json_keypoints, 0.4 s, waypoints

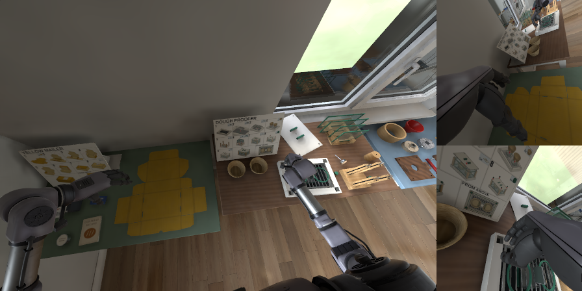R 370 -486 988, -11 -1 -99, 82 -57 -8, 22, tips 14 28 124, 22 66 125, 5 66 125, -11 40 66, -27 38 59. L 435 339 1214, 0 0 -100, -50 87 0, 96, tips 15 12 123, 26 -105 124, 5 -106 125, -16 -106 122, -40 -102 103. Base. Head -17 63. Camera 220 -19 1802, 43 -13 -89, -30 -95 0
{"right": {"points": [382.7, -484.8, 1107.2, 352.3, -473.9, 989.7, 387.0, -498.1, 986.2], "thumb": [14.5, 28.2, 124.2], "index": [22.1, 65.7, 125.1], "middle": [5.0, 65.7, 125.4], "ring": [-11.3, 39.8, 65.8], "little": [-27.1, 37.7, 59.2]}, "left": {"points": [434.9, 339.0, 1333.8, 406.1, 389.2, 1213.7, 463.9, 288.7, 1213.8], "thumb": [15.0, 12.0, 123.1], "index": [25.9, -105.5, 124.4], "middle": [5.0, -106.2, 125.3], "ring": [-16.1, -106.3, 121.7], "little": [-39.7, -102.0, 103.2]}, "base": [0.0, 0.0, 0.000], "head": [-0.301, 1.100]}

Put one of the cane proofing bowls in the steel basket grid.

{"right": {"points": [439.7, -404.5, 1100.0, 393.5, -411.3, 987.3, 435.4, -412.5, 978.4], "thumb": [14.6, 27.8, 124.3], "index": [22.6, 66.1, 125.2], "middle": [5.0, 65.9, 124.8], "ring": [-11.4, 39.8, 65.7], "little": [-27.4, 37.7, 58.8]}, "left": {"points": [435.1, 339.2, 1334.0, 406.3, 389.4, 1213.9, 464.1, 288.8, 1214.1], "thumb": [15.0, 11.9, 123.1], "index": [25.9, -105.4, 124.4]}, "base": [0.0, 0.1, 0.000], "head": [-0.298, 1.100]}
